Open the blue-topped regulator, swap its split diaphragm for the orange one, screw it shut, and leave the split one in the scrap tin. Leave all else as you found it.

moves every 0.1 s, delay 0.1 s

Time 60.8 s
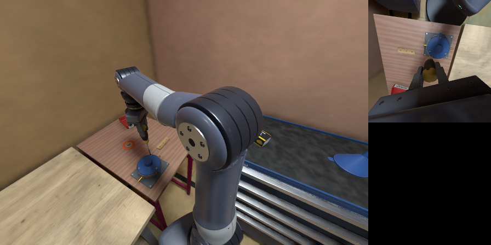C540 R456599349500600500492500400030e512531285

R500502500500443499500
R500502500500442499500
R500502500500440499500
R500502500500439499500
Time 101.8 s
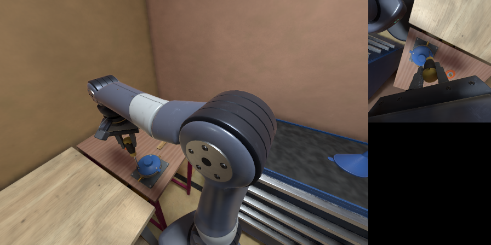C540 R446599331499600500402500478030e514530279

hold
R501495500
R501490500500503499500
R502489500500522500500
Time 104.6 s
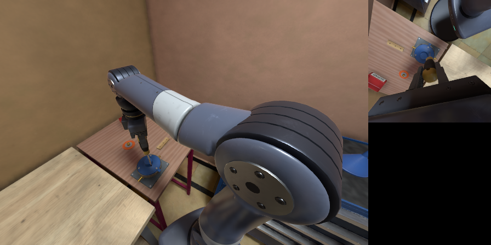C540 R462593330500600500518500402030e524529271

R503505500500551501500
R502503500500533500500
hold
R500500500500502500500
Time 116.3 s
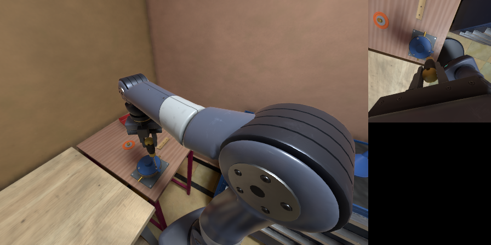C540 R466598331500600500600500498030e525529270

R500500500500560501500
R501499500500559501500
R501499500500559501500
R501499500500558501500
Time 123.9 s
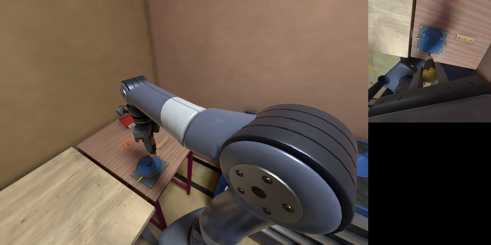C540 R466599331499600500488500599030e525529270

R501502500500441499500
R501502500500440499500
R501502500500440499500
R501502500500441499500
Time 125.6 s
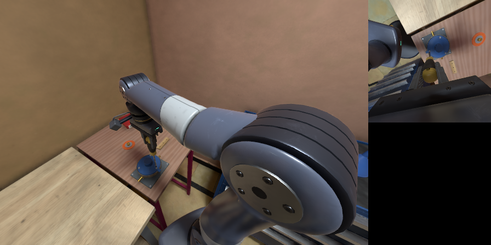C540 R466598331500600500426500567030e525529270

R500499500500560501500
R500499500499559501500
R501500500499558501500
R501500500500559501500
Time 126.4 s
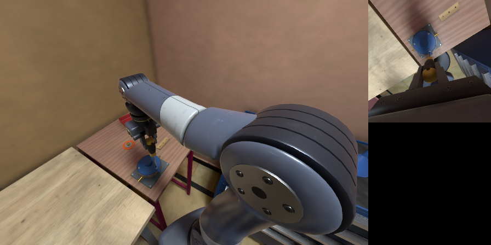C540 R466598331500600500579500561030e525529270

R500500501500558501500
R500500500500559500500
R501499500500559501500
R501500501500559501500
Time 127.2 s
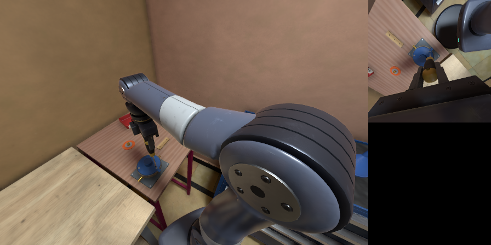C540 R466598331500600500544500410030e525529270

R501504500500533500500
R501507500500508500500
R500505500500478500500
R500503500500454499500
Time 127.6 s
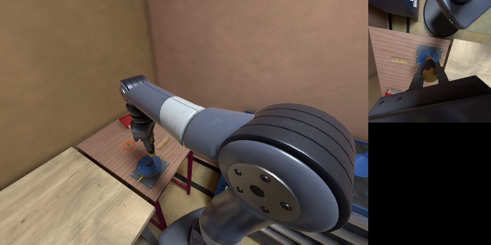C540 R466599332500600500496500400030e525529270

R500502500500443499500
R500502500500439499500
R501502500500440499500
R501502500499440499500
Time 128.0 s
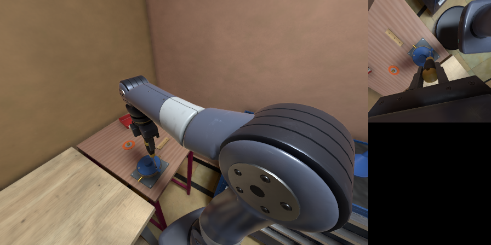C540 R466599331500600501566500425030e525529270

R501502500499440499500
R501502500500441499500
R501502500500441499500
R501502500500440499500
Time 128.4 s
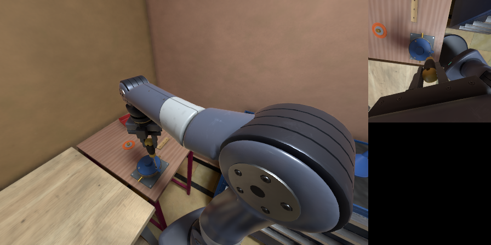C540 R466599331500600501600500503030e525529270

R501502500500442499500
R501502500500440499500
R501502500500441499500
R501502500500440499500
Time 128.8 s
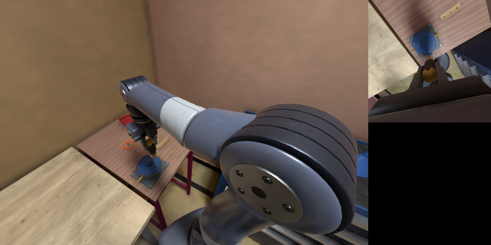C540 R466599331500600500561500579030e525529270

R501502500500441499500
R501502500500440499500
R501502500500441499500
R501502500500440499500
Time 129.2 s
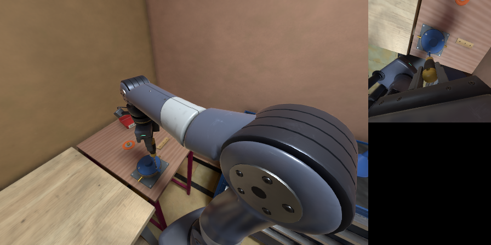C540 R466599331499600500478500598030e525529270

R501502500500439499500
R501502500500441499500
R501502500500441499500
R501502500500444499500
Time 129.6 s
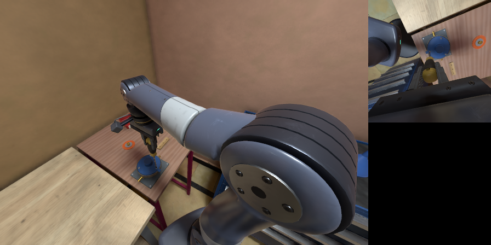C540 R466599331499600500411499545030e525529270

R501502500500465499500
R501502500500486499500
hold
hold
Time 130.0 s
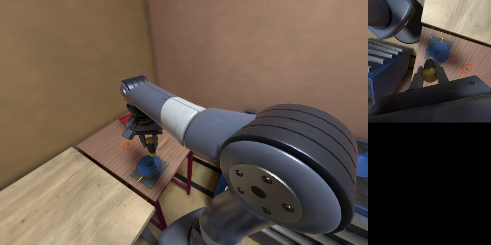C540 R466599331500600500400500494030e525529270

R501498500
R501494500500504500500
R501494500500524500500
R501497500500546501500
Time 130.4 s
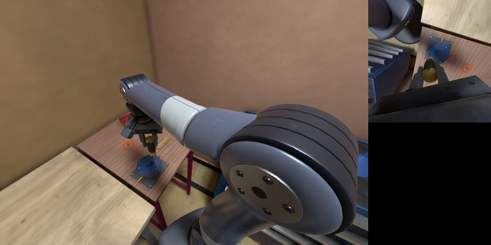C540 R466598331500600500400500501030e525529270

R500499500500556501500
R500500500500557501500
R501500500499559501500
R501500500499558501500
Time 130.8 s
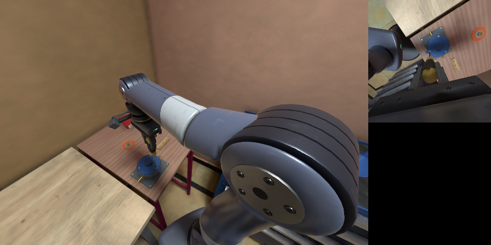C540 R466598331500600500433499574030e525529270

R500499500500559501500
R500499500500560500500
R501500500500560501500
R501500500500558501500
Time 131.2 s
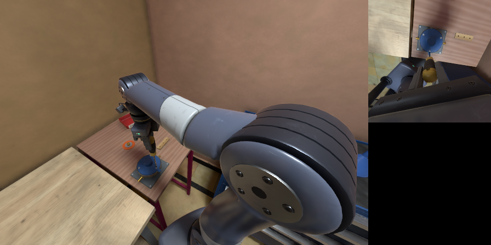C540 R466597331500600500515500599030e525529270

R501499500500558501500
R500499500499558501500
R500500500499558501500
R500500501500558501500
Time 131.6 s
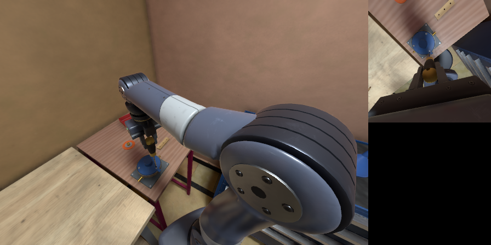C540 R466597331500600500586500551030e525529270

R500500501500558501500
R501500500500558501500
R501500500500559501500
R501499500500559501500
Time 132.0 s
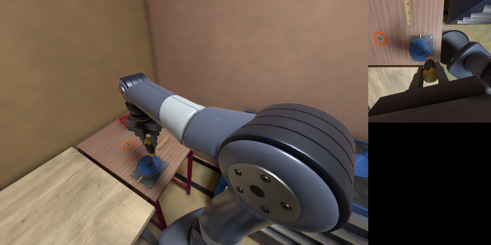C540 R466598331500600500594500466030e525529270

R501499500500558501500
R501500500500559501500
R501500500500559501500
R501500500500555501500
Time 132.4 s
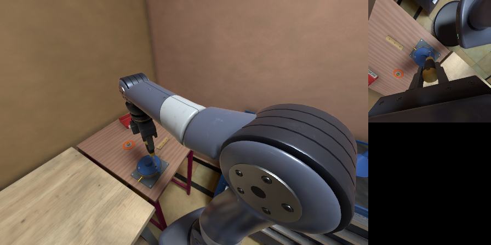C540 R466598331500600500535500406030e525529270

R501504500500535500500
R501507500500508500500
R500505500500478500500
R500502500500454499500
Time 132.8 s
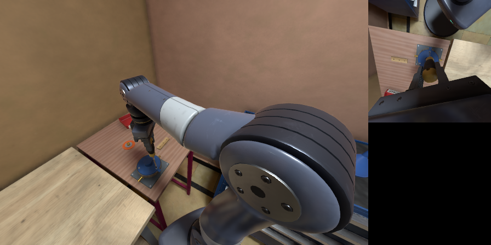C540 R466599331500600500499500400030e525529270

R500502500500442499500
R501502500499441499500
R501502500499441499500
R501502500500441499500
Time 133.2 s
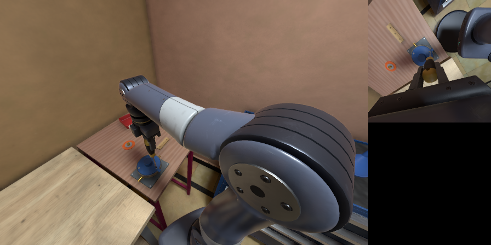C540 R466599332500600500574500433030e525529270

R501502500500441499500
R501502500500441499500
R501502500500441499500
R501502500500440499500
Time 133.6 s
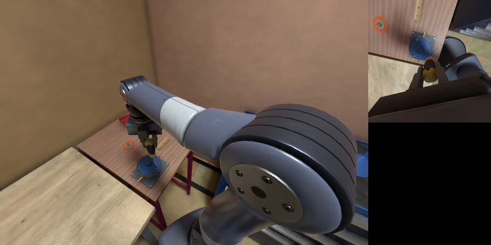C540 R466599331500600501599500514030e525529270

R501502500500440499500
R501502500500441498500
R501502500500441498500
R501502500500440498500
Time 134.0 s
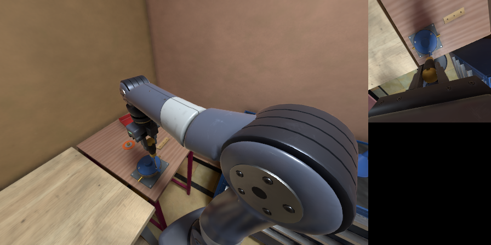C540 R466599331500600501552500585030e525529270

R501502500500440499500
R501502500500440499500
R501502500500440499500
R501502500500441499500
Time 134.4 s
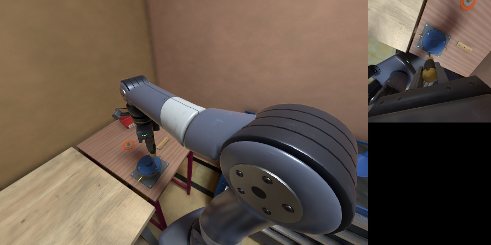C540 R466599331499600500467500594030e525529270

R501502501500440499500
R501502501500440499500
R501502500500440499500
R501502500500445499500
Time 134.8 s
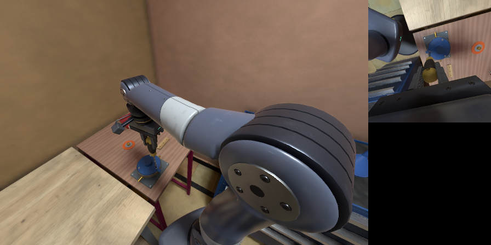C540 R466599332500600500406500534030e525529270

R501502500500465499500
hold
R501502500500497500500
hold
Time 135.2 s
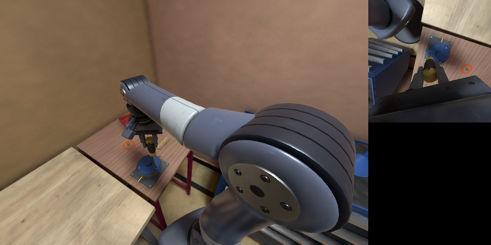C540 R466599332500600500400500494030e525529270

hold
R500490501
R498480503500501500500
R490477515500508502500
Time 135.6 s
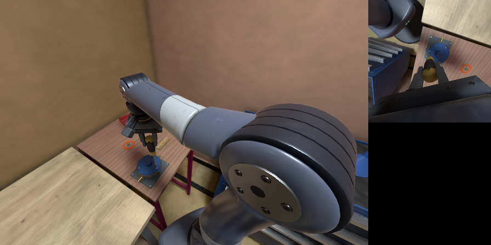C540 R466596332500600500400500493030e525529270

R480483529499516505500
R473496538497522507500
R470507542497525508500
R470513542497525508500
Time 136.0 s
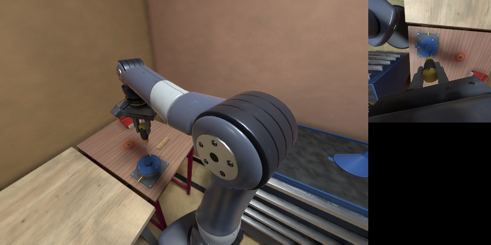C540 R456592345492600498402493519030e518530279

R469514543497525508500
R469514542496524507500
R469513542495524507500
R470513542494524508500
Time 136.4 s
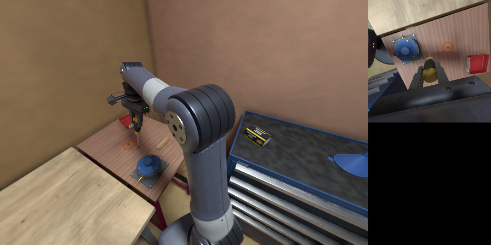C540 R442598363481598497417486555030e507534295

R471513541494523508500
R470514542493524507500
R470513542493524507500
R469513542492523507500
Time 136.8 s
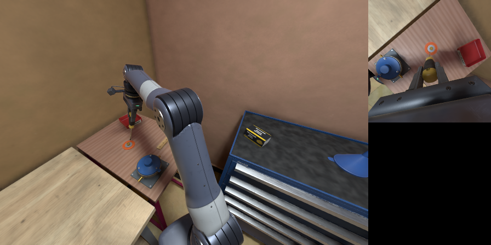C540 R429604381470595495444487582030e496543312

R470512541491523507500
R471514540490524507500
R474514536490523507500
R482514525494514505500
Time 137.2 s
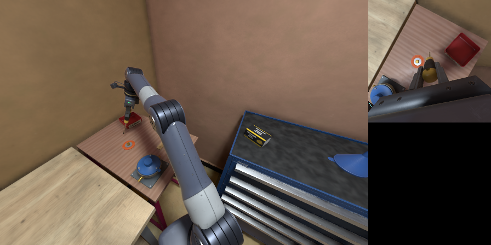C540 R415611399460591494477497597030e487561329

R490513514
R497507505500501501500
hold
hold
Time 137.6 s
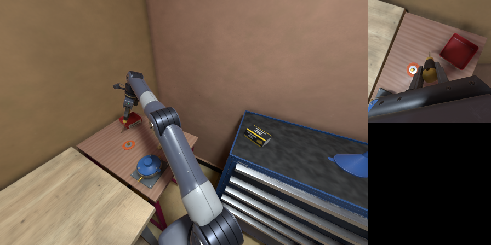C540 R411616404457590494486500599030e483573337

hold
R501499499
hold
hold
R501498498
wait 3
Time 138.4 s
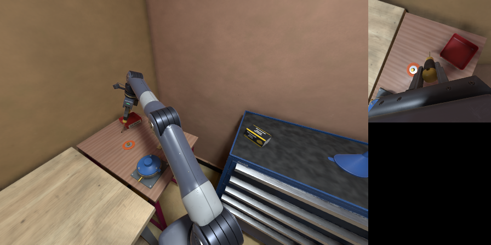C540 R411616404457590494486500599030e483572336

R509505501502500497508
R518512502504501494500
R526517503507501492500
R530522504508502490508
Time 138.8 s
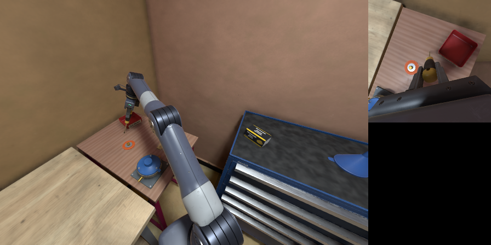C540 R414618404460592497486498599031e484569335

R530527504509502488500
R528528504509502488500
R525529503509502488500
R523532503509502488500
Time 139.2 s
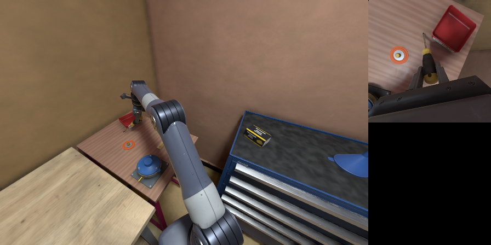C540 R426629407475596510487487598031e487561330

R518530502508501490500
R515528502505500494500
R510522500498500502500
R506515499492499509500
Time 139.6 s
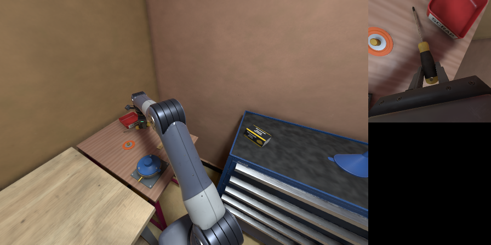C540 R435643408488597521486478597031e487560328

R504510498489498511500
R502507498489498511500
R501506499492498510500
R501505500495499507500
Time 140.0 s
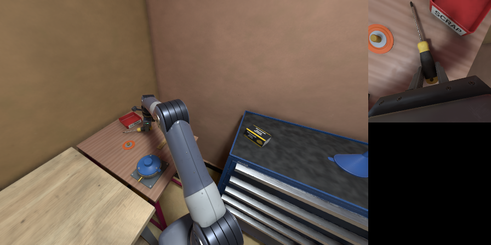C540 R436649408475596506487490599031e491563334

R502506499
R502509499
hold
R501501500
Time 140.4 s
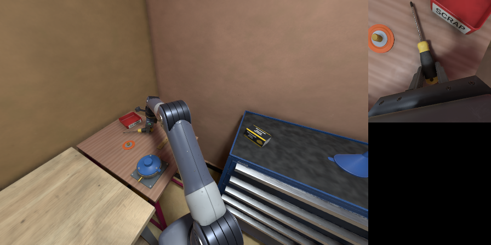C540 R436652408469595502487494599031e492565336

hold
hold
R501499499500500500513
hold
hold
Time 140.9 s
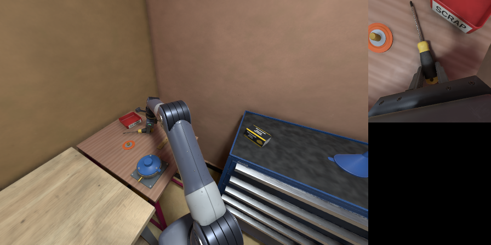C540 R437653408469595502487494599033e492565336

hold
hold
hold
R501489499
R501477498
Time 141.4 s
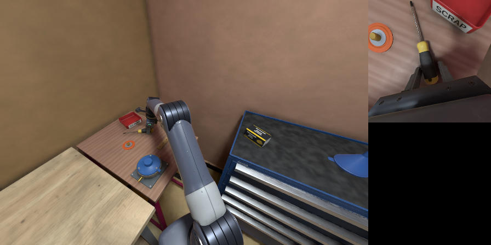C540 R437653408469595502487494599044e492565336

R504467490500501500500
R508465479499503499478
R513471466498507497500
R516480457496511495500
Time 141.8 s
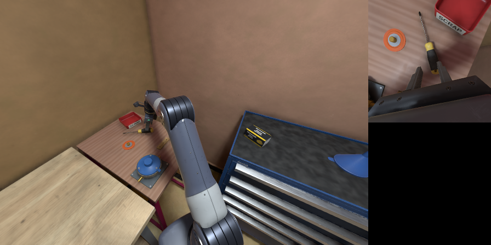C540 R439639402470595502490495599034e494558330

R518488452496512494500
R519493451496512494500
R519494451496511494500
R519493451497511494500
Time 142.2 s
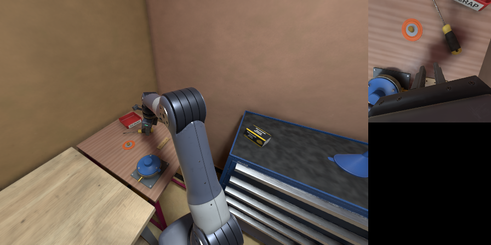C540 R447634381479598502508500600022e499544315

R518493452498511494500
R519493452497511495500
R519493452497511495500
R519493451498512494500
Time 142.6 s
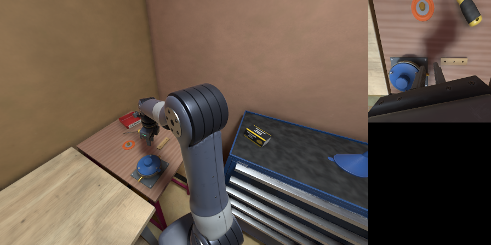C540 R455631361487599501525502597022e505536299

R518494451498512494500
R518495452498512494500
R517500457498511495500
R515506462499509496500
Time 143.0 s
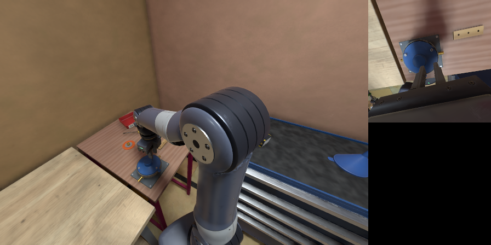C540 R463629340496600501542501591022e513531284

R509512476499505497500
R504515490
R501511498
hold
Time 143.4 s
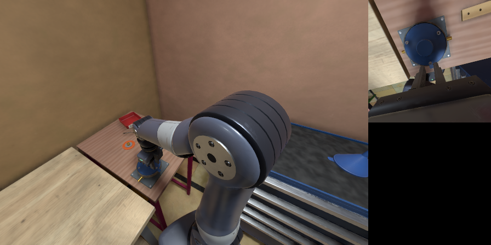C540 R466634331500600500548500588022e517530279

hold
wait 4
R500501501
hold
hold
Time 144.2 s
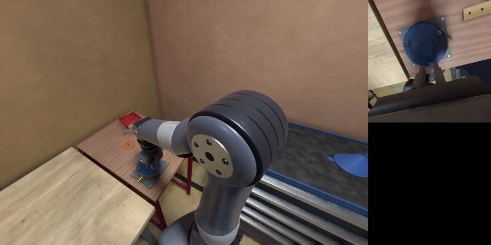C540 R466635331500600500548500588022e516530280

R501499500
hold
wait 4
R501506501
R501512501
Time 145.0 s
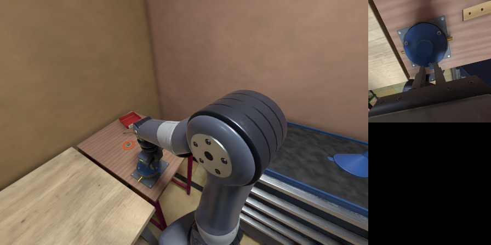C540 R466635332500600500548500588022e516530280

R501514501
R501512500
R501507500
R501502500
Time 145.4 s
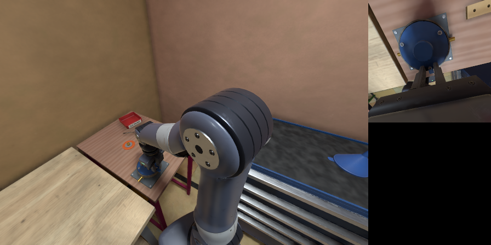C540 R466641332500600500548500588022e514530282

hold
R501499500500500500478
hold
hold
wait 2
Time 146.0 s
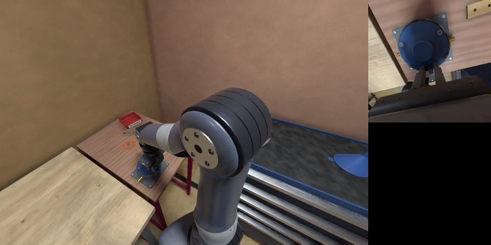C540 R466641332500600500548500588022e513530282

hold
hold
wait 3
R500496500
R500492500
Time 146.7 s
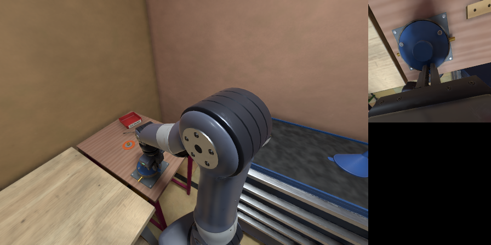C540 R466641332500600500548500588007e513530282

R501488500
R501485503500501500500
R499485519500503500500
R497487537500506500500
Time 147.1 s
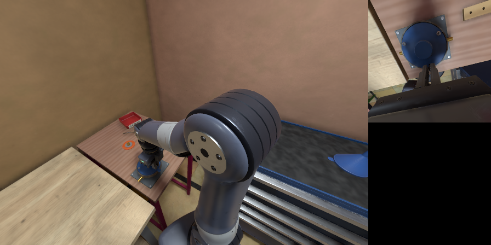C540 R466636332500600500548500588007e515530281

R496496549500508500500
R496504552500508500500
R496509553501508500500
R496510552501508500500
